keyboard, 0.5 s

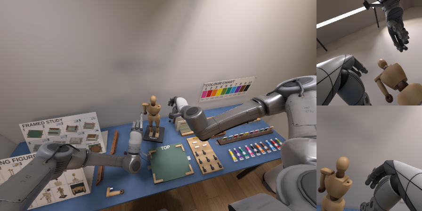R 73 472 487, -34 85 40, 9 -40 91, 42, tips 14 21 134, 26 79 135, 7 80 135, -11 44 71. L -101 544 453, 5 4 100, -9 100 -4, 72, tips 9 9 133, 16 -111 135, 7 -48 74, -11 -43 68. Base. Head -13 42. Camera 804, 0 67 74, 100 0 0

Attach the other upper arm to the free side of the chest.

R> x1 L> a32 f51 s94 k6 e3 j19 thumb 1 1 0 middle 0 1 3 ring 0 0 2
